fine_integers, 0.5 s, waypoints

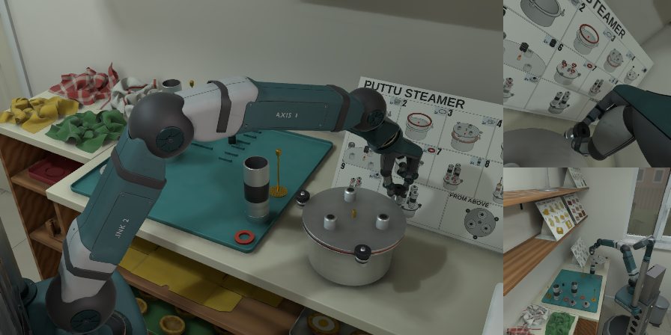R 699 -27 144, 0 -7 -100, 100 3 0, 12, tips 15 28 124, 15 65 125, 7 45 62. Base. Camera 60 -690 781, 35 75 -56, 90 -43 -2
69893,-2703,14408,21542,22188,-737,1160,1452,2849,12432,1486,6542,12545,689,4476,6232,0,0,0

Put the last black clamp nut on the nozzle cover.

69879,-2685,13561,21539,22195,-730,0,1637,3990,12191,1628,5475,12251,689,4482,6230,33,0,0
